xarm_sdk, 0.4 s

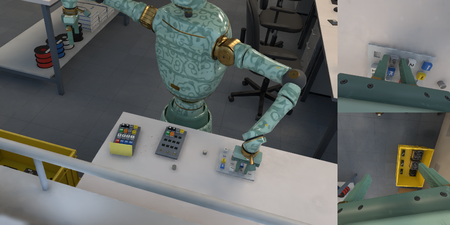R 443 -438 1054, 0 0 -100, 76 65 0, 110. L 363 537 769, -5 -5 -100, 39 -92 3, 27. Base. Camera 1284 802 1817, -61 -45 -65, -64 77 7
right.set_servo_cartesian([442.6, -437.8, 1054.2, 179.9, 0.0, 130.2])
right.set_gripper_position(850)
left.set_servo_cartesian([362.7, 536.7, 768.8, 178.2, 3.8, 23.0])
left.set_gripper_position(210)
base.move(0.0, 0.0, 0.0)

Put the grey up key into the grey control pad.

right.set_servo_cartesian([442.5, -438.0, 1054.2, 179.9, 0.0, 130.2])
left.set_servo_cartesian([362.8, 536.7, 766.1, 178.3, 3.7, 23.0])
base.move(-0.2, 0.0, 0.0)
